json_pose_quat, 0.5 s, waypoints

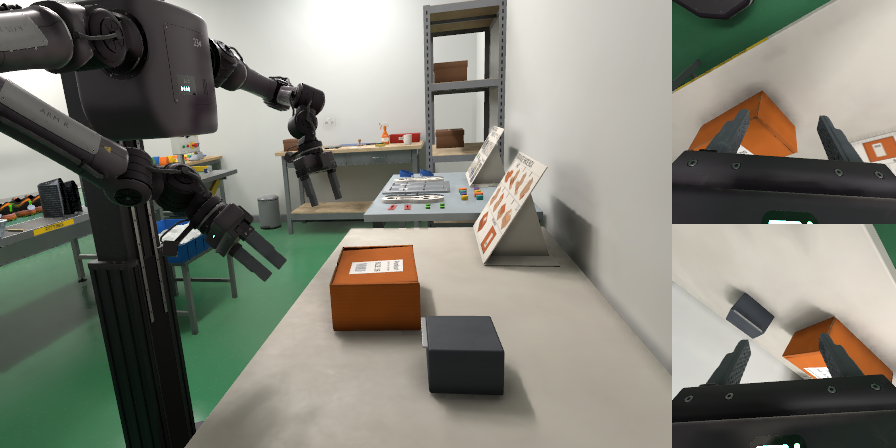R 381 -253 977, 70 9 -71, -59 64 -50, 80. L 364 211 1010, 28 -13 -95, 52 86 3, 80. Base. Camera 676 -937 1224, -24 94 -23, 97 23 -7
{"right": {"position": [0.381, -0.253, 0.977], "rotation": [0.360, -0.409, 0.830, -0.123], "gripper": 0.080}, "left": {"position": [0.364, 0.211, 1.010], "rotation": [0.154, 0.267, 0.951, -0.027], "gripper": 0.080}, "base": [0.000, 0.000, 0.000]}

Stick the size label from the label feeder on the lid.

{"right": {"position": [0.378, -0.252, 0.978], "rotation": [0.361, -0.409, 0.829, -0.123]}, "left": {"position": [0.363, 0.211, 1.010], "rotation": [0.154, 0.268, 0.951, -0.027]}}
